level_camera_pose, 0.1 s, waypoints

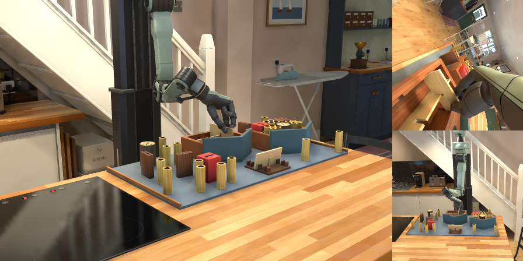R 121 451 1790, 36 88 -32, 74 -6 67, 2, tips 20 44 149, 31 65 151, 8 65 150, -14 51 68. Base. Camera 1494, 0 25 97, 100 0 0
R530613698536588468574494567002t500500500i500500500m500500500r500500500 B500500500

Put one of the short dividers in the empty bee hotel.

R530615697537587468574494567000t502509498i499494498m500496498r500499501
